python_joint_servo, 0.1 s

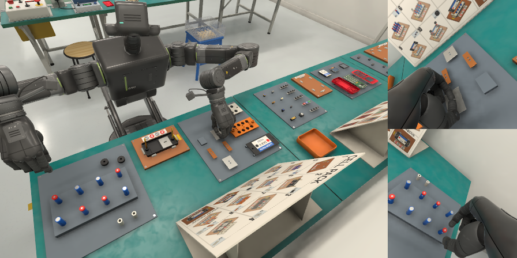R joints 140 73 -80 104 88 -93 30, 524 -381 148, 0 0 -100, 100 0 0, 10, tips 15 29 125, 15 65 126, 6 43 74, -10 40 66, -21 39 60. L joints 124 48 -88 118 68 -83 71, 565 162 5, 0 0 -100, -100 0 0, 0, tips 17 -39 106, 19 -52 107, 6 -43 72, -10 -40 64, -21 -39 58. Torso joints 72. Base. Camera 960 -217 639, -55 37 -75, 50 86 5
right.servo_j([2.443, 1.281, -1.394, 1.819, 1.538, -1.620, 0.532])
right.gripper.move(0.010)
right.move_thumb(0.015, 0.029, 0.125)
right.move_index(0.015, 0.065, 0.126)
right.move_middle(0.006, 0.043, 0.074)
right.move_ring(-0.010, 0.040, 0.066)
right.move_little(-0.021, 0.039, 0.060)
left.servo_j([2.164, 0.842, -1.543, 2.059, 1.183, -1.451, 1.236])
left.gripper.move(0.000)
left.move_thumb(0.017, -0.039, 0.106)
left.move_index(0.019, -0.052, 0.107)
left.move_middle(0.006, -0.043, 0.072)
left.move_ring(-0.010, -0.040, 0.064)
left.move_little(-0.021, -0.039, 0.058)
torso.move(0.072)
base.move(0.000, 0.000, 0.000)

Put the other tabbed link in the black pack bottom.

right.move_thumb(0.015, 0.028, 0.125)
right.move_little(-0.021, 0.039, 0.059)
left.servo_j([2.184, 0.832, -1.526, 2.048, 1.210, -1.471, 1.227])
left.move_thumb(0.019, -0.044, 0.104)
left.move_index(0.020, -0.047, 0.106)
left.move_middle(0.006, -0.043, 0.069)
left.move_ring(-0.010, -0.040, 0.061)
left.move_little(-0.020, -0.039, 0.056)
